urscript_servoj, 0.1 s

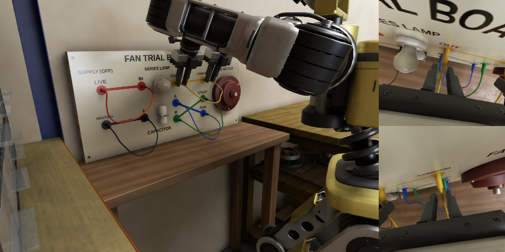R joints 124 54 -109 115 -92 81 -98, 466 -230 241, 42 -8 -90, -35 -93 -9, 20. L joints 111 0 -96 74 -89 75 -125, 517 -98 240, 41 -15 -90, -35 -94 -1, 20. Torso joints 346. Base. Camera -4 643 329, 53 -80 -28, -84 -54 -3
servoj([2.1643, 0.9355, -1.8979, 2.0147, -1.6078, 1.4170, -1.7051]) # right
rq_move(208) # right
servoj([1.9297, 0.0014, -1.6833, 1.2932, -1.5598, 1.3023, -2.1842]) # left
rq_move(208) # left
set_torso([0.346])
set_base([0.000, 0.000, 0.0000])

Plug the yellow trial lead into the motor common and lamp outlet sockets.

servoj([2.1658, 0.9409, -1.8961, 2.0294, -1.6065, 1.4213, -1.6954]) # right
servoj([1.9318, 0.0097, -1.6824, 1.3143, -1.5596, 1.3044, -2.1718]) # left
